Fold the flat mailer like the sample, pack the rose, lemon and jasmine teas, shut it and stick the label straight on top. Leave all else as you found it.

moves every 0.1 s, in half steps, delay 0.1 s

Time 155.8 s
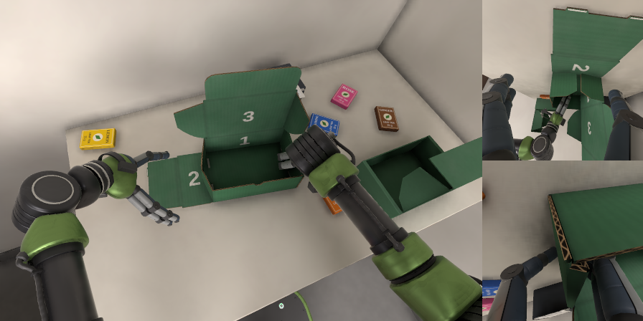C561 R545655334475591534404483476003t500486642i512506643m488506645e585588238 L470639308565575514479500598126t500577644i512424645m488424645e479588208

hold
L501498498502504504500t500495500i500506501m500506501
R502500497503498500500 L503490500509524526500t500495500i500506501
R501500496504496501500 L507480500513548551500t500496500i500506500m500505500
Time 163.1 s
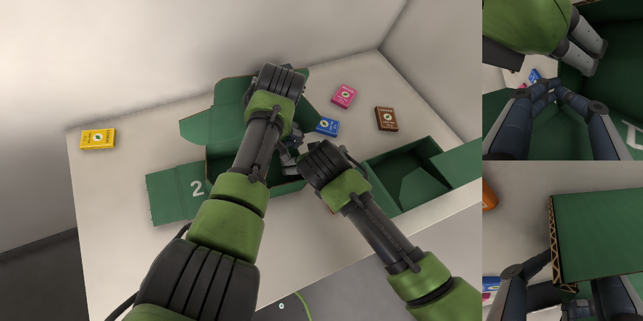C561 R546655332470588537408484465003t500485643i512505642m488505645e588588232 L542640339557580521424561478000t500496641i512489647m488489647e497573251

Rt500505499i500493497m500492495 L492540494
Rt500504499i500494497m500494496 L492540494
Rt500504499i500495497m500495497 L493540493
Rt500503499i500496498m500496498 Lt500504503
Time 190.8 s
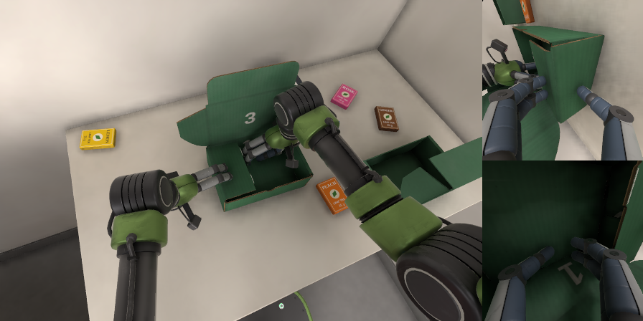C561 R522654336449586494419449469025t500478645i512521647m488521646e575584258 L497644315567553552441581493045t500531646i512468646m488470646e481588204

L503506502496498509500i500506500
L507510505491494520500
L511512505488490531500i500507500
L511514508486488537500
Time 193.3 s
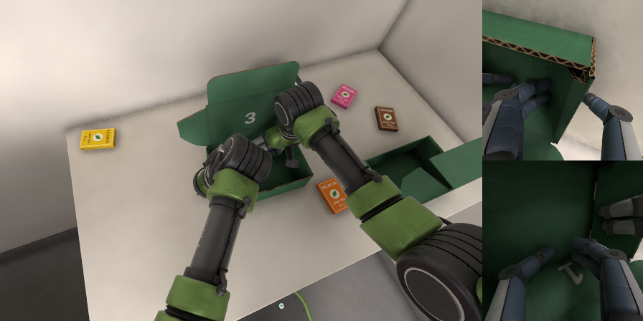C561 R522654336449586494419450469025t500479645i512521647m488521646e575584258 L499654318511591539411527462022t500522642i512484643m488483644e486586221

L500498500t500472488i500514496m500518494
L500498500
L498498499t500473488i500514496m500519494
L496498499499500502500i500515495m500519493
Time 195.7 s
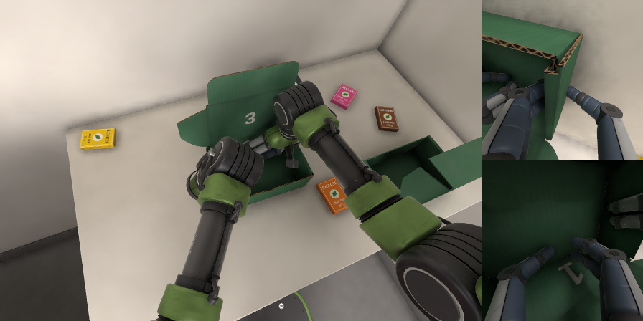C561 R522654336449586494419450469026t500478645i512521647m488521646e575584258 L497652317513591540411528463004t500512643i512493644m488490645e485586218

hold
L502494504499498502500
L504498505495498507500
Rt500472504 L504504505494496513500
L505508506491494516500
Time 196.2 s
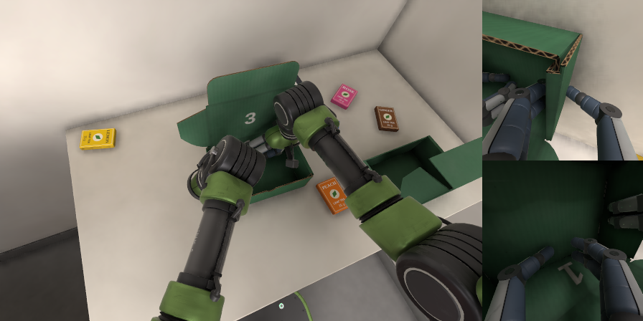C561 R522654336449586494419450469026t500478645i512521647m488521646e575584258 L497653317509592538411525462004t500512643i512493644m488490645e486586220

L505512506492492519500
Rt500473503 L505516506490492517500
L505518506490492517500
L504518505492494514500
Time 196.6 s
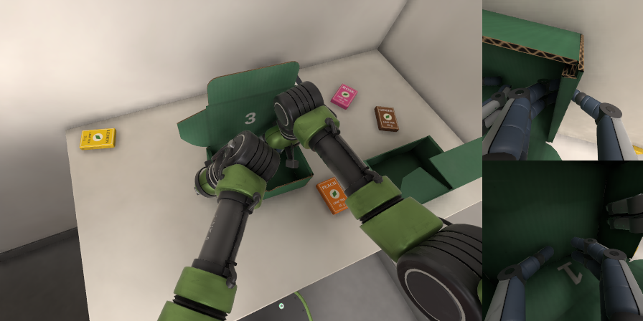C561 R522653336449586494419450469026t500477645i512521647m488521646e575583258 L497653317498594534411513457003t500512642i512493643m488490644e488585225

L504518505493496510500i500516492m500520490
hold
hold
Rt500474503
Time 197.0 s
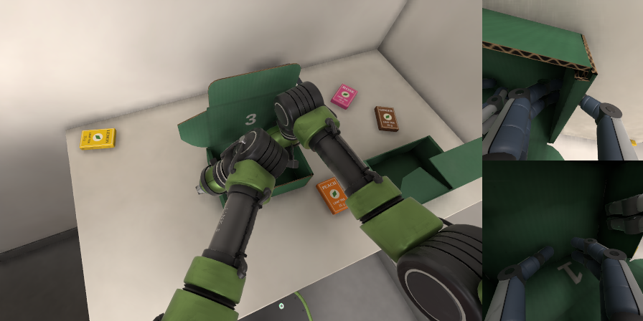C561 R522653336449586494419450469026t500477645i512521647m488521646e575584258 L498653317493595531411508456003t500512643i512494643m488491644e490584228

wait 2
R495502494 L502510504t500486494i500508497m500511496
R487480494 L502506504t500499500i500501500m500501500
R487462494t500476503 L500504503t500501500i500499500m500499500
R495456497t500483502 L500502503t500502500i500497500m500497500
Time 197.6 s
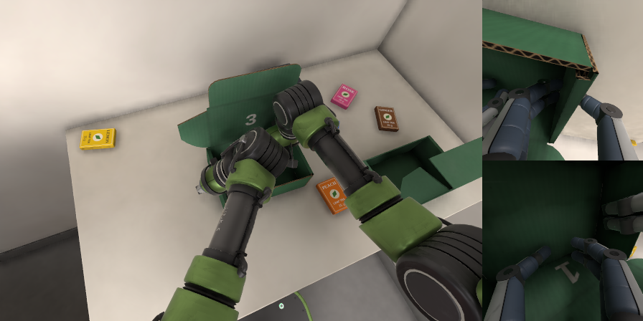C561 R520651335449586493419449469038t500466648i512521647m488521646e574584258 L498653317493595531411508456006t500514643i512493643m488490644e490584228

R500464497t500494500 L500498500t500502500
Rt500516498 L501494498i500498500
Rt500522497 L501494496
Rt500519497
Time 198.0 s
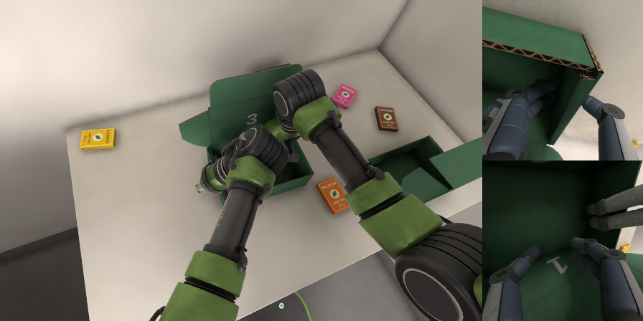C561 R520646335448585493420449470041t500463648i512521647m488521646e575584257 L498653318493595531411508455011t500516643i512490643m488487644e490584228

Lt500499499
Lt500498499
hold
Lt500499500
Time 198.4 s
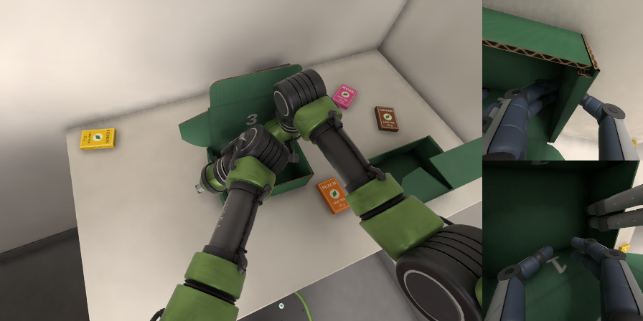C561 R520646335448585493420449470027t500477646i512521647m488521646e575584257 L498653318493595531411508455010t500515643i512490643m488487644e490584228

Lt500499500
hold
R498500496 L499498494
Lt500499500
L499498494
hold
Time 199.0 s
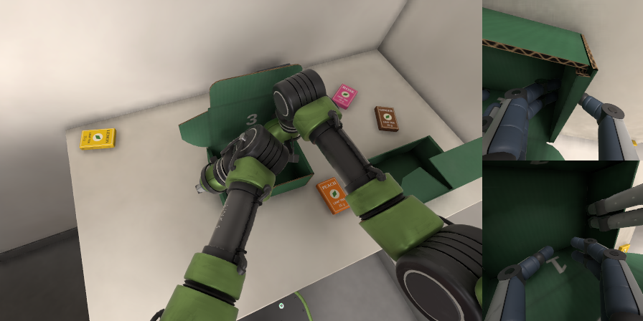C561 R519646335448585493420449470027t500477646i512521647m488521646e575584257 L498653317493595531411508455010t500515643i512490643m488487644e489584227

Lt500499500
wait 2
R501496498 L501496498
R501486498e499486502 L501486498e500486503
R501468498e499468502 L501468498e500468503
R500450497e499452502 L498450499t500499499e500452503
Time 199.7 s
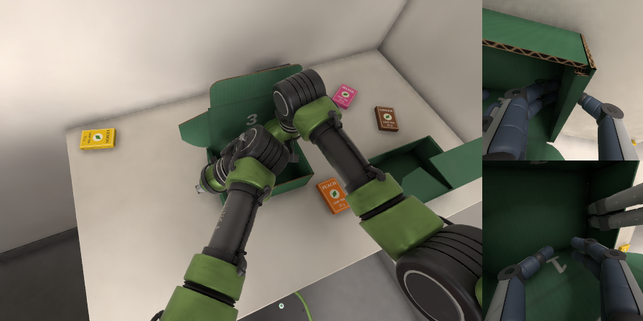C561 R520645335448585493420449470027t500477646i512521647m488521646e575582257 L498651317493595531411508455009t500515643i512490643m488487644e489582227

R500436497e499446502 L500436497e499446502
R500436497e499446502 L500436497e499446502
R498440499e499446502 L500440497e500446503
R500446500e499446502 L500446497e500446503
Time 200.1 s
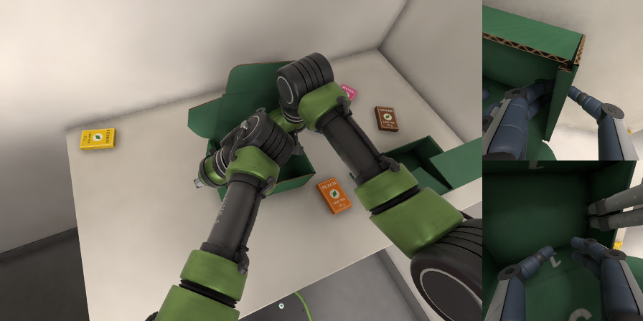C561 R520635335448585493420449470027t500477646i512521647m488521646e575573257 L498641317493595531411508455009t500514642i512490643m488486644e489573227

R500446500e499446502 L498446499e500446503
R501448498e499446502 L501448498m500502499e500446503
R500452497e499446502 L501452498e502446504
R500466497e499452502 L501466498t500499500m500503499e502452504
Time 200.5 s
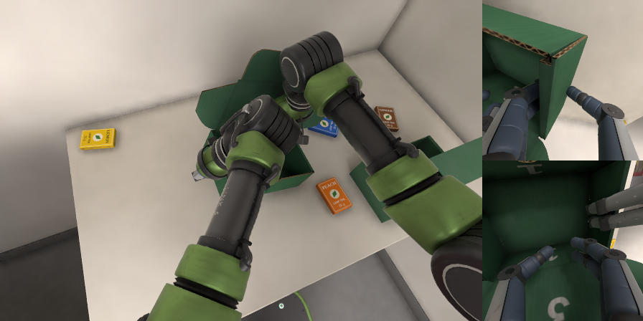C561 R520625335448585493420449470027t500477646i512521647m488521646e575564257 L498632317493595531411508455010t500514642i512489643m488485645e489564227

hold
Lm500504499
Li500501499m500504498
Li500502499m500505498
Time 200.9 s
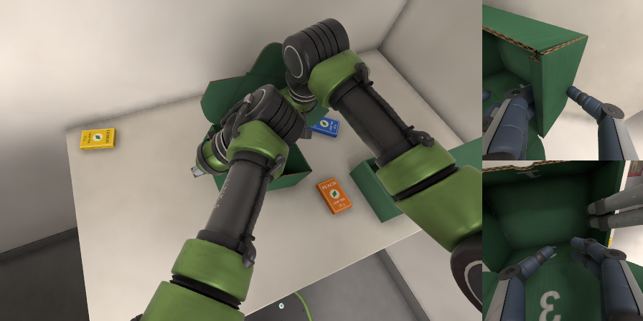C561 R519623335448585493420449470027t500477646i512521647m488521646e575560257 L498629317493595530411508455010t500514642i512489643m488485645e490560227

L500496497t500499501
Lm500505498
L500498497t500505503i500494503m500499501
R493498493 L492512494t500502501i500496503m500500501
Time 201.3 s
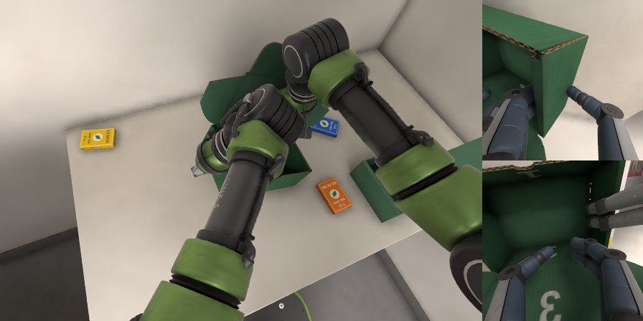C561 R519623335448585493420449470027t500477646i512521647m488521646e575560257 L498629317493595530411508455010t500515643i512489643m488486645e489561227

R483498490 L484530491t500499500i500497502
R475498487 L475550487t500498499
R472498488 L472562485t500498500i500502500m500502500
R472498485 L472566485t500498500
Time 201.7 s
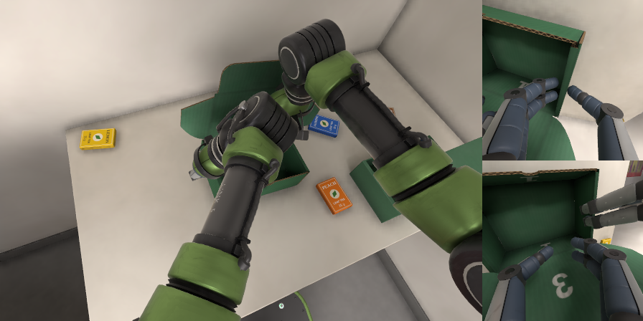C561 R517622333448585493420449470027t500477646i512521647m488521646e574560257 L495635316493595531411508455013t500516644i512486646m488486646e489561226

R475498487 L478560487t500498501i500503501m500503501
R483498490 L487538491t500498501i500498501m500503501
Lt500497501m500499500
Lt500501500i500501500m500501499
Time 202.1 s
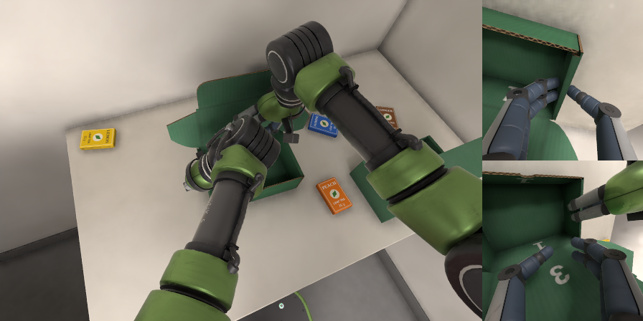C561 R513622332448585493420449470027t500477646i512521647m488521646e573560257 L492644314493595531411508455010t500514645i512487646m488487647e488561227

Lt500498499i500505499m500505498
Lt500495497i500507498m500508498
R498500499 L498504499t500493497i500506498
R497500498 L497512498t500493497i500505498m500507498
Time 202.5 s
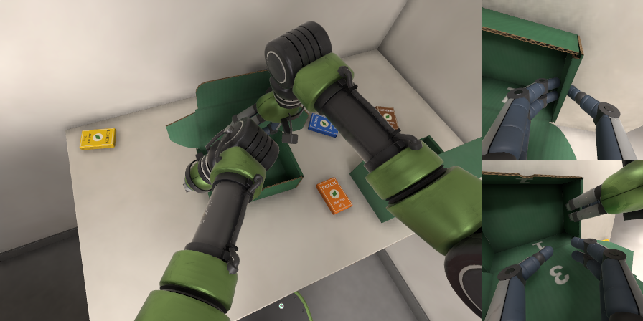C561 R513622332448585493420449470027t500477646i512521647m488521646e573560257 L491644314493595531411508455007t500513645i512490646m488488646e488561227

L494526498
L492540497
L492544494
L492538494t500495499m500508497
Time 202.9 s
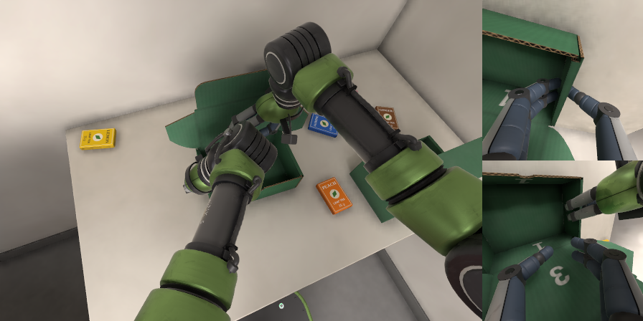C561 R512623332448585493420449470027t500477646i512521647m488521646e572560257 L491648314493595531411508455006t500511644i512490645m488487647e488560229

L495526494
L495518494
hold
hold
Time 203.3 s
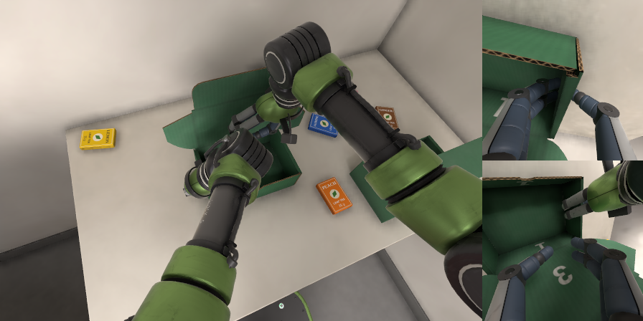C561 R512623332448585493420449470027t500477646i512521647m488521646e572560257 L490651314493595531411508455005t500511644i512490645m488488646e489560230

hold
L498504496t500497499i500504499m500506498
L500500497t500499500i500501500m500502500
L501498498t500501500i500499500m500499500
Lt500502500i500498500m500498500
Lt500503500i500497500m500497500
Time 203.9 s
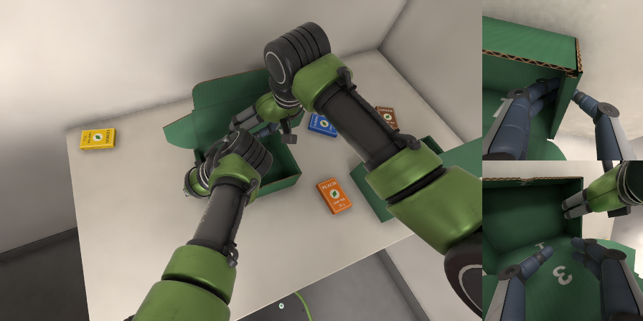C561 R512623332448585493420449470027t500477646i512521647m488521646e572560257 L490651314493595531411508455008t500512644i512489646m488486647e489560230

R500498497 Lt500504500i500496500m500496500
L501496498t500511501i500489501m500490500
Lt500511501i500489501
hold
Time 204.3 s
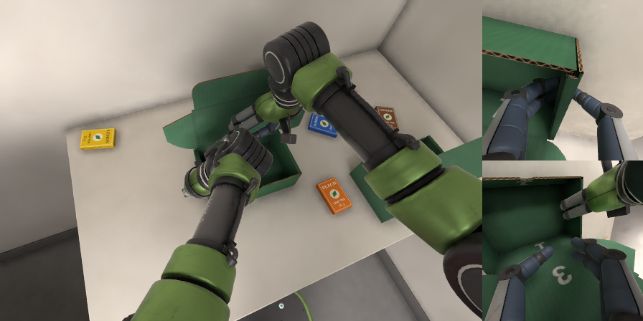C561 R512623332448585493420449470027t500477646i512521647m488521646e572560257 L490651314493595531411508455018t500517645i512484646m488481647e489560230

Lt500504500
Lt500502500
hold
R506498499t500505500i500495500m500495500 L498488499495500497500t500498500i500503500m500502500
R516498499 L496466499489498488500t500494499i500505499m500505499
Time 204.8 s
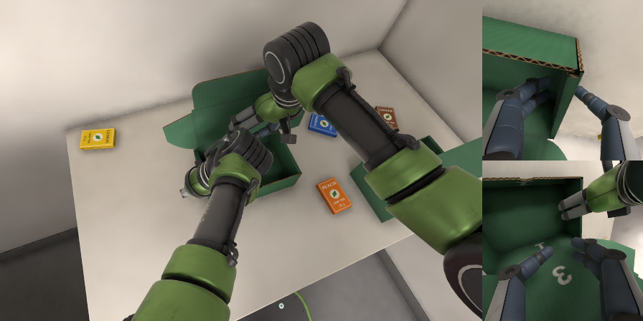C561 R512623332448585493420449470027t500477646i512521647m488521646e572560257 L490651314493595531411508455034t500526645i512476647m488475647e489560230

R521502495503500500500t500505500i500495500 L493442500486498475500t500498500i500502500m500502500
R521510488505498496500t500502499i500498499 L490422498488500465500t500501500i500499500
R518518481509498494500t500505498i500496499m500496499 L489416495493500458500m500499500
R515520479510496493500t500502500i500499500m500499500 L489422492498494454500m500499500
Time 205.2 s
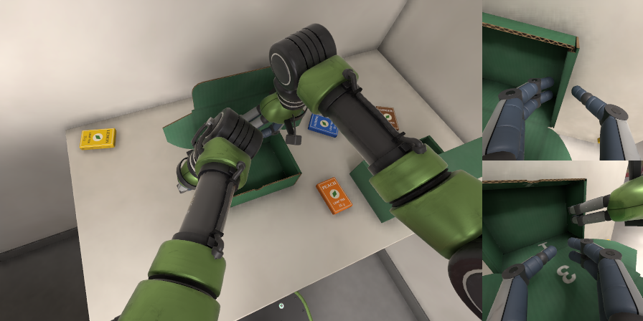C561 R515624331449586494419450468016t500483645i512516646m488516646e574561254 L490641314507597523413518454029t500524645i512478647m488478646e485561226

R513520478513498492500t500504499i500497499m500498499 L486436488500488456500
R513522478511498491500t500506498i500495498m500496498 L485448487501482457500
R513524478511498491500t500499500i500500501m500499500 L486456485500480458500
R512528479510498493500t500501500i500499500m500498500 L486460485500476458500
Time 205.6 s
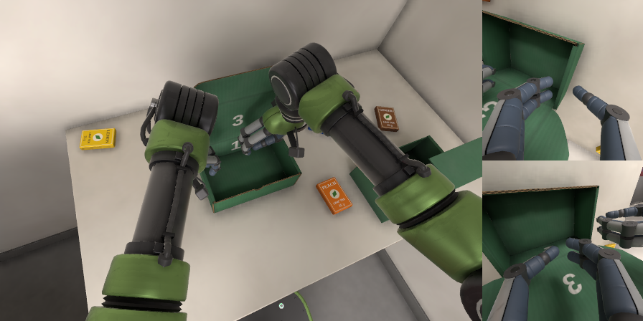C561 R518628327454589499418456464007t500488643i512512645m488513645e577562249 L488631313531592525424539448031t500525645i512477647m488477646e481562222

R508530479509496494500t500496502i500503502m500502502 L487464484500476458500
R505534479509498494500m500502501 L485464482500474458500
R500534483508498496500i500502501 L485464482499476460500
R496536485i500501500 L485464482499476460500
